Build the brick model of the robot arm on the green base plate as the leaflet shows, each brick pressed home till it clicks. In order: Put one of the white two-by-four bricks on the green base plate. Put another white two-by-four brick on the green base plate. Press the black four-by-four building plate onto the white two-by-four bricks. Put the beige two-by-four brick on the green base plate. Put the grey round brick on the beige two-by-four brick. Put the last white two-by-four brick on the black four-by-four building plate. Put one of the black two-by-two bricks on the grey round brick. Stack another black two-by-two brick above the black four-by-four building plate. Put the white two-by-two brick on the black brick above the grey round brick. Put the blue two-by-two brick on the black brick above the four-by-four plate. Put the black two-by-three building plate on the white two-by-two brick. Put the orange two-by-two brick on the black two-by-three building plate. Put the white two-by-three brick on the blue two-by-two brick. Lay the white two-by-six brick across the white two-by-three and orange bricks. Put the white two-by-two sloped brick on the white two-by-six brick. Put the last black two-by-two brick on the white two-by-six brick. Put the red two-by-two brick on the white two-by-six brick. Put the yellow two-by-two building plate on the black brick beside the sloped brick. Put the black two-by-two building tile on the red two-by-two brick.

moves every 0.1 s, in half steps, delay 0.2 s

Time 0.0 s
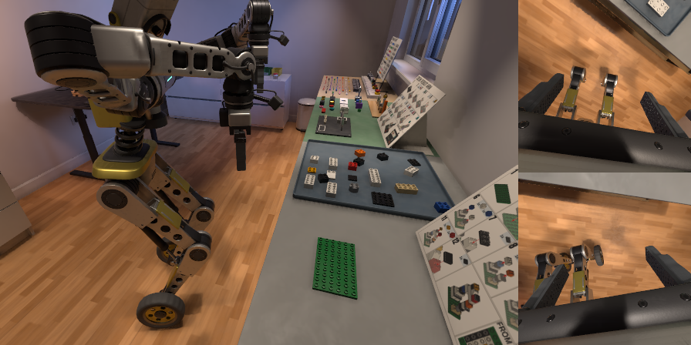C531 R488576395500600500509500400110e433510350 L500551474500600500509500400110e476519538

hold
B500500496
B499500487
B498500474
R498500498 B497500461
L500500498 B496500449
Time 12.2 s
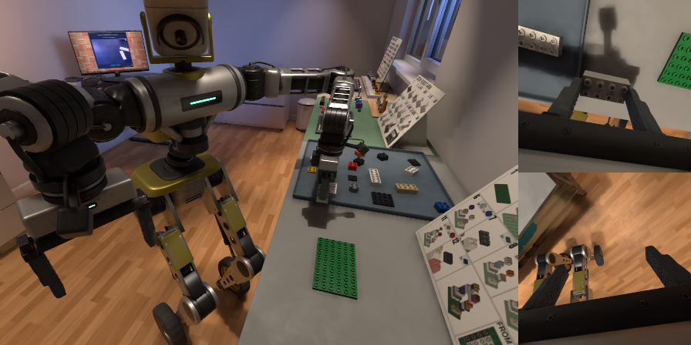C531 R447576313500600500429500429110e376511327 L549609401500600501474500403063e568545467

L517502400e494500406
L517506402e488498411
L517520414
L513532432
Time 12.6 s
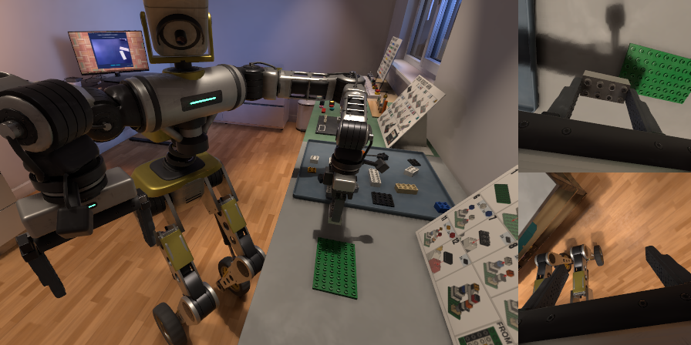C531 R447576313500600500429500429110e376510327 L552610379499600501474500403063e567546446

L508534463
L505530487
L502518500
hold
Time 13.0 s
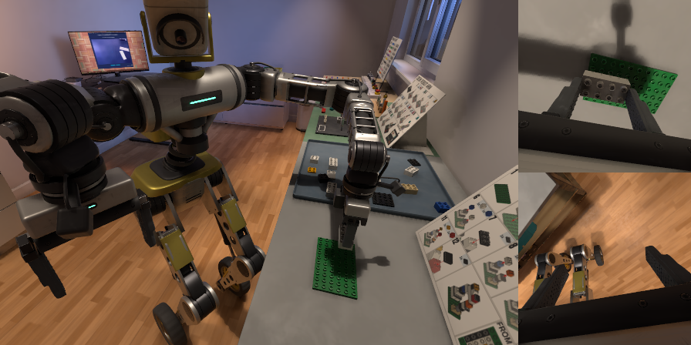C531 R447576313500600500429500429110e376510327 L554616367500600500474500403063e565549437

hold
hold
L498508502
L496516502500502500500
L498518502
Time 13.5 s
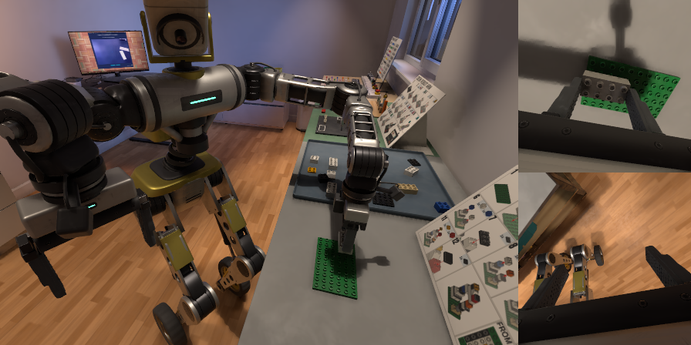C531 R447576313500600500429500429110e376510327 L554618367500600500474500403063e565550437

L500516500
L500514500
L500510500
L500506500
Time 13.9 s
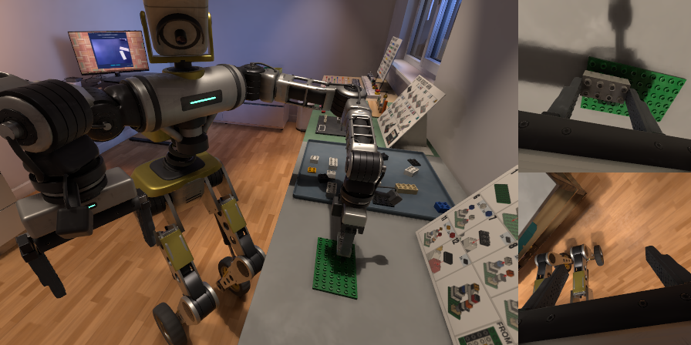C531 R447576313500600500429500429110e376510327 L554621367500600500473500404063e565552437

L500506500
L500512500
L500518500
L500524500
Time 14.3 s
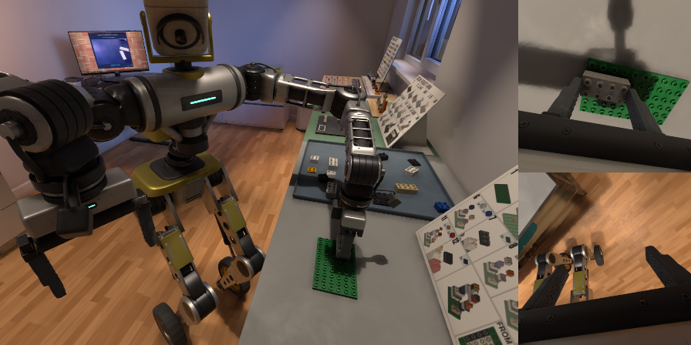C531 R447576313500600500429500429110e376510327 L554623367500600500473500404063e564553437

L500530500
hold
L500524502
hold
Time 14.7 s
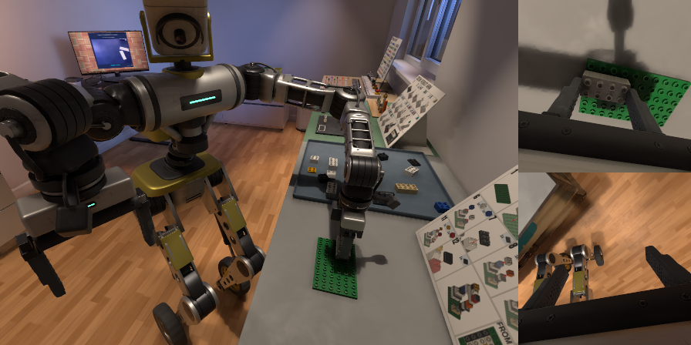C531 R446576313500600500429500429110e376510327 L554624367500600500473500404063e564553436

hold
L500512500
L500502500
L500500500
L500500500500500502514
L500500500500500500512
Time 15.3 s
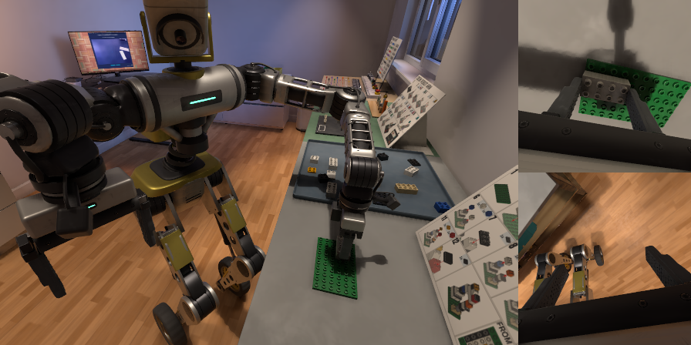C531 R447576313500600500429500429110e376511327 L554624367500600500473500404063e564553437

L500500500500500500500
hold
hold
hold
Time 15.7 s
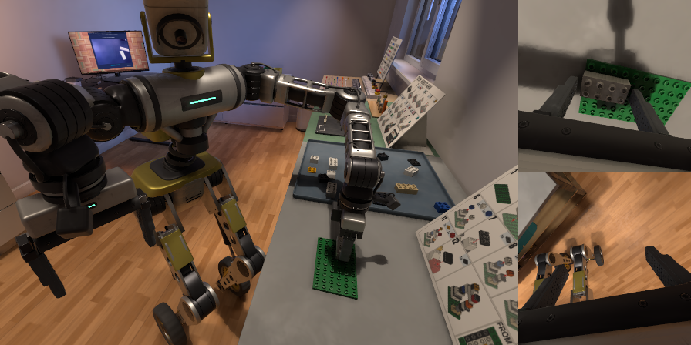C531 R447576313500600500429500429110e376510327 L554624367500600500473500404075e564553437

L501478506
L502460516e508476515
L509458543e515472543
L514472575500500500505e520476574
L518484595
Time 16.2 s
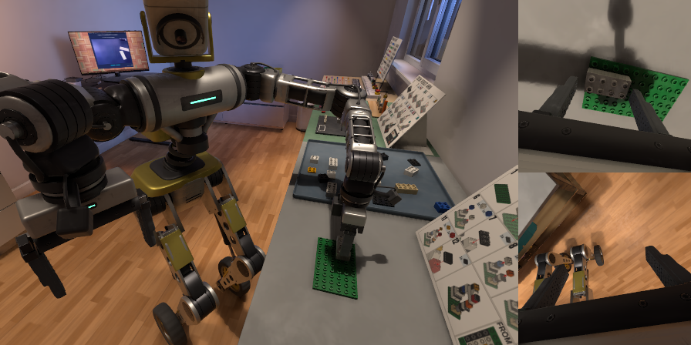C531 R447576313500600500429500429110e376510326 L554618369500600500473500404075e566549441

L519492603
L521496604502498500500
L522500606
L519498604
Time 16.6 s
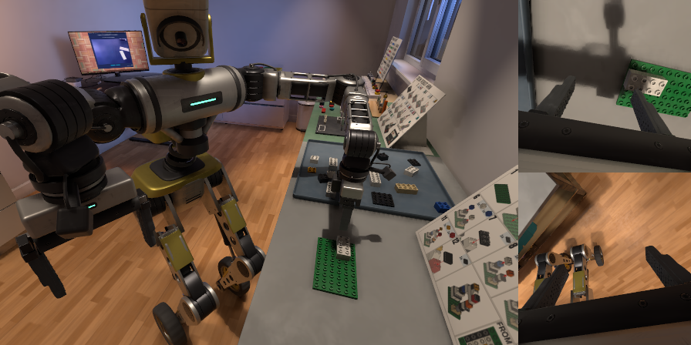C531 R447576313500600500429500429110e376511327 L558615390500600499473499404080e568547463

L519498604
L521498604
L521498604
L521498604
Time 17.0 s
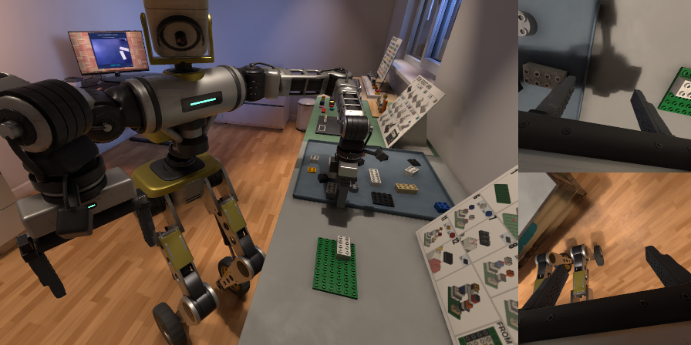C531 R447576313500600500429500429110e376511327 L562615413500600500474500403080e564547486

L521498604500498500500
L519498604
L519498604
L521498604
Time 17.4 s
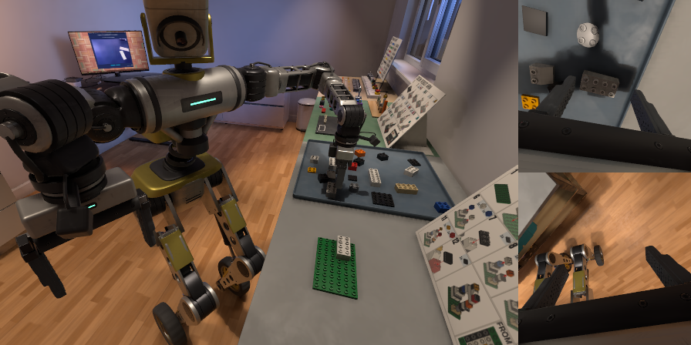C531 R447576313500600500429500429110e376511327 L567614435500600500475500403080e551545507

L521498604
L521498604
L521498602e433494548
L519508597500498500500e441500535
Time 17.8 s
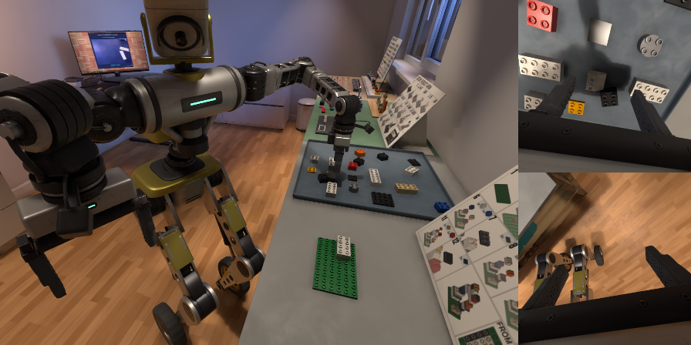C531 R447576313500600500429500429110e376511327 L571614458500600500475500403080e536543522

L515520583
L510528553
L504528522502500500500
L503518506
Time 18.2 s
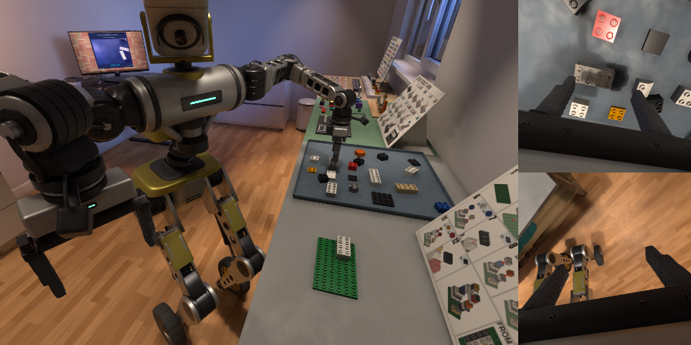C531 R447576313500600500429500429110e376511327 L575616477500600499476499403080e525542527

hold
hold
hold
L500500498
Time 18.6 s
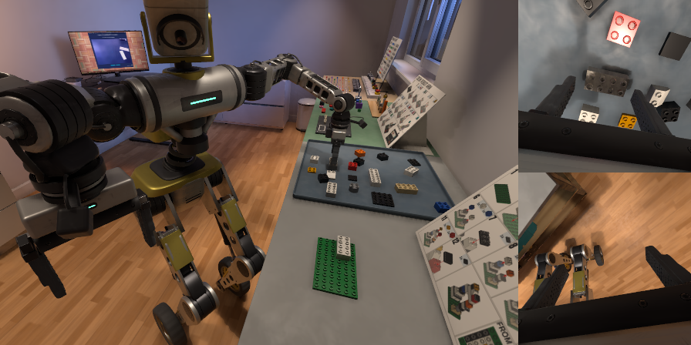C531 R447576313500600500429500429110e376511327 L575619479500600500475500403080e526542527

L500502498
L500518498
L500534498
L500532498
L500520498
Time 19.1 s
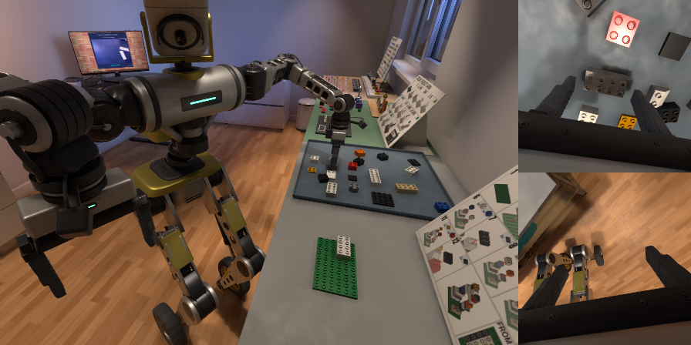C531 R447576313500600500429500429110e376511327 L575622478500600500475500403080e528542526

L500510500
hold
hold
L500498500500502500472
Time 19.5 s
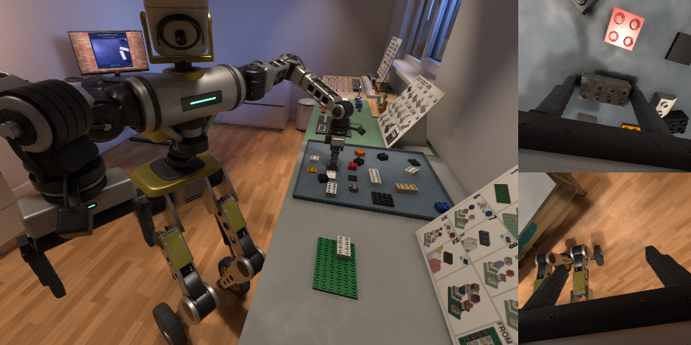C531 R447576313500600500429500429110e376511327 L575626478500600500475500403080e529542525

hold
L500500500500500500500
hold
L500498500
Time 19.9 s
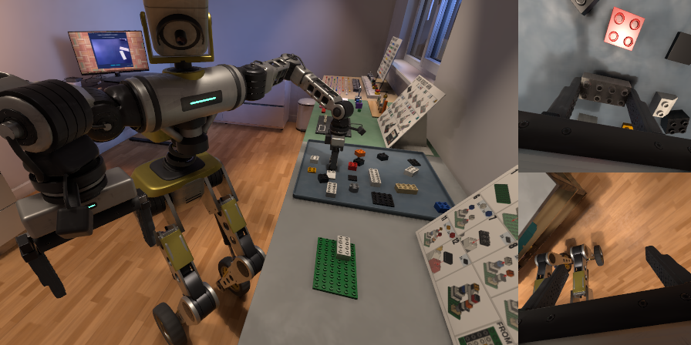C531 R447576313500600500429500429110e376511327 L575626478500600500475500403063e529542526

L500484500
L500468500
L500458500e487506507
L500456498
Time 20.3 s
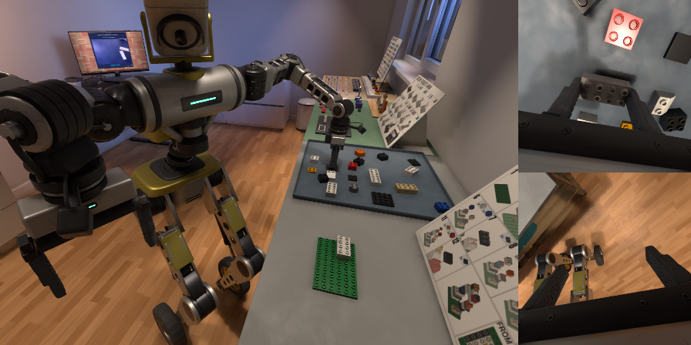C531 R447576313500600500429500429110e376511327 L575622478500600500475500403063e527542526

L500472500
L500490500
hold
hold
